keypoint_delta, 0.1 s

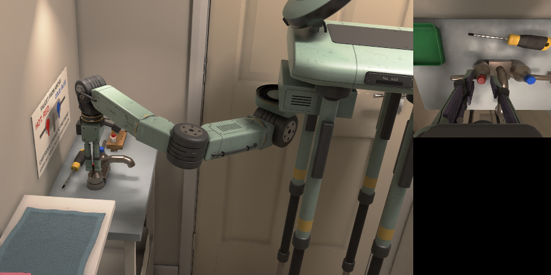R -289 866 1348, 0 100 0, 2 0 100, 34. Camera 954, 3 49 87, 100 -6 0

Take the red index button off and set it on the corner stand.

R500500500500500500500500500
